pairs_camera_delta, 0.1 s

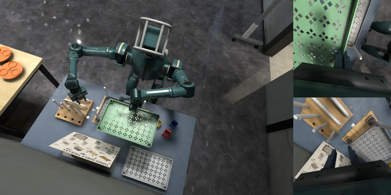R -474 27 1090, -7 55 83, 77 -50 40, 36. L -82 73 1028, -10 41 91, 30 -86 42, 4. Base. Camera 1949, 10 -41 -91

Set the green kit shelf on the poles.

R: position x=+0 y=+0 z=+0 rotation rx=-0.1 ry=+0.0 rz=+0.0 | L: position x=-30 y=-53 z=+17 rotation rx=-0.1 ry=-0.2 rz=+0.3 grip=-3
